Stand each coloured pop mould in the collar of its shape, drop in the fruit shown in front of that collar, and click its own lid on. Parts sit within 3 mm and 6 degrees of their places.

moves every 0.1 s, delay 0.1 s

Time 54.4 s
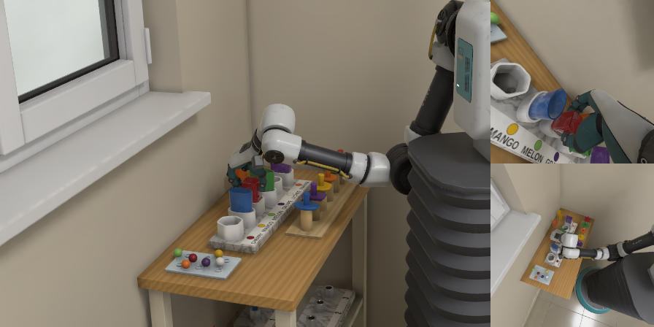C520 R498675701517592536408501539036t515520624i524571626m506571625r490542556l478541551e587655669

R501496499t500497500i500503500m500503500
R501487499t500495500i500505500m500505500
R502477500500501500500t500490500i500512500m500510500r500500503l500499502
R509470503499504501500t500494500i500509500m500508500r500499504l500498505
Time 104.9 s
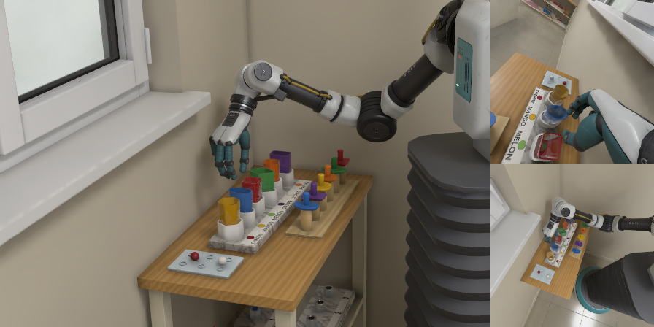C520 R489662692506600496437500422030t515524624i523569626m506569625r490540566l478539560e576636710

R475499447502508502500
R475499447502507502500
R475500447502507502500
R475503447502508502500
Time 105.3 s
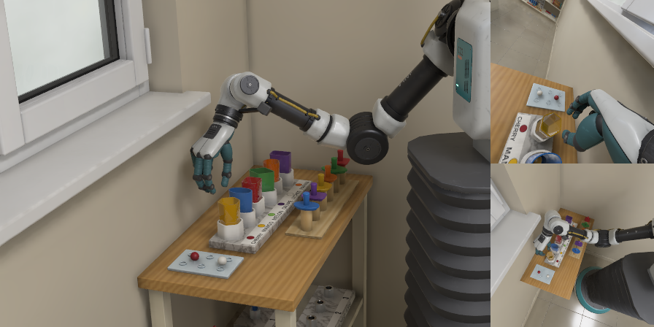C520 R478662671503600498429501429030t515524624i523569626m506569625r490540566l479539560e566642686

R476511450502508502500
R477519452501507502500
R482531461501505502500
R487538472501504502500
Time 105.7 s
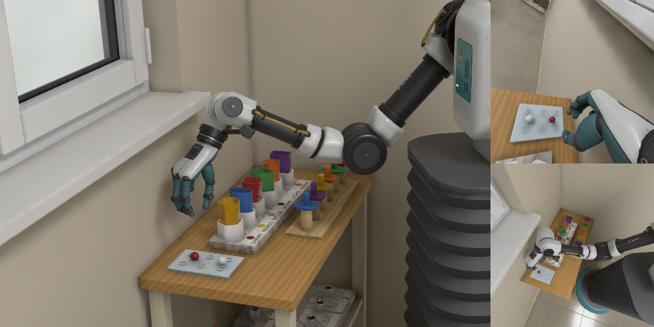C520 R468668651501600499422500437030t515524624i523569626m506569625r490540566l479539560e561640664

R494537485
R498528494
R500515499
hold
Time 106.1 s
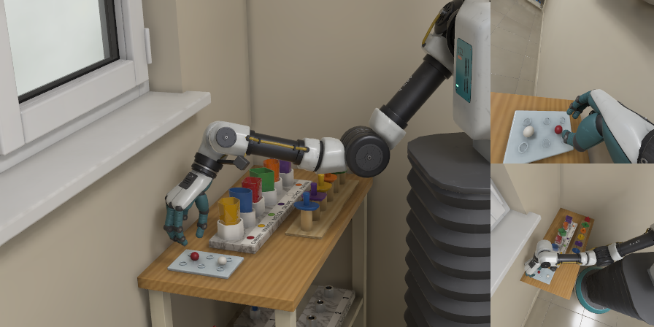C520 R465681646500600500421500439030t515524624i523569626m506569625r490540566l479539560e561640658

R501499499
hold
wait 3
R501499501
hold
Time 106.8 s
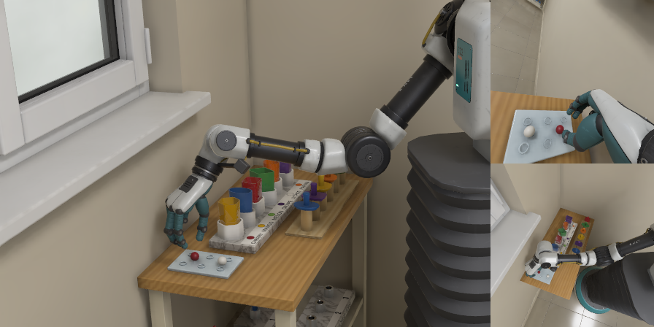C520 R465682646500600500421500439030t515524624i523569626m506569625r490540566l479539560e561640658

hold
hold
R504507502501501500500
R507516504
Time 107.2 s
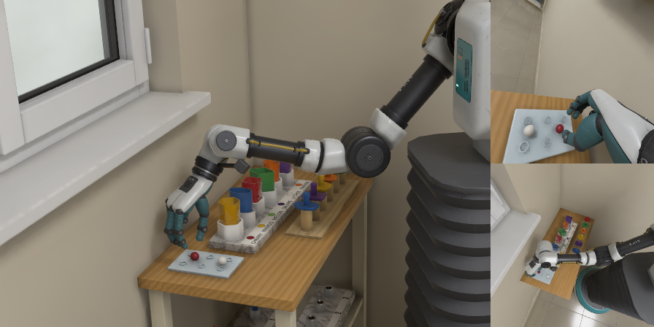C520 R465682646500600500421500439030t515524624i523569626m506569625r490540566l479539560e561640658

R507522504
R503520502
R501513500
hold
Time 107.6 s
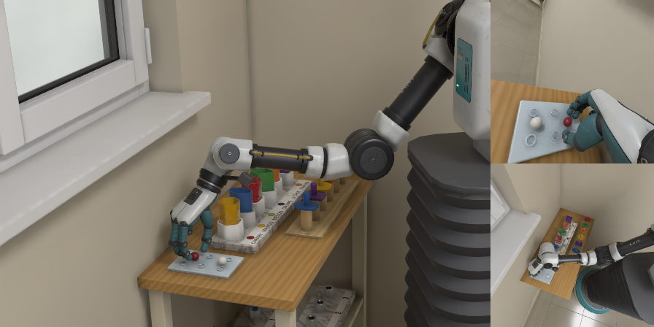C520 R467691648500600500420500440030t515524624i523569626m506569625r490540566l479539560e563642659

hold
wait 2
Rt500504500i500494500m500496500
hold
Ri500494500m500495500
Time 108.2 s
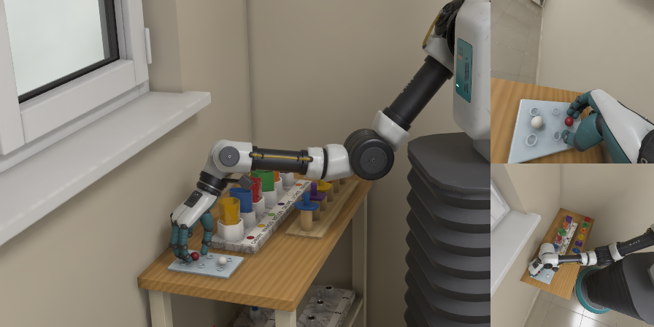C520 R466692648500600500420500440029t515525624i523568626m506569625r490540566l479539560e563642659

Rt500504500i500494499m500495500
Ri500494500m500495500
Rt500503500i500495500m500495500
Rt500499500i500501500m500495500
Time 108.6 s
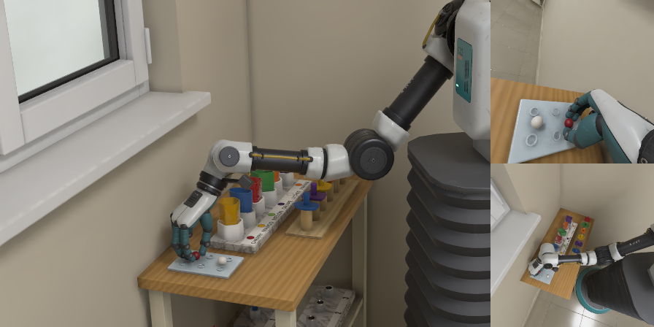C520 R466692648500600500420500440017t515529624i524560625m506562625r490540566l479539560e563642659

Rm500495500
Rm500498500
Rt501506499i500495499m500500499r500500499l500500499
Rt501507499r500500497l501500497
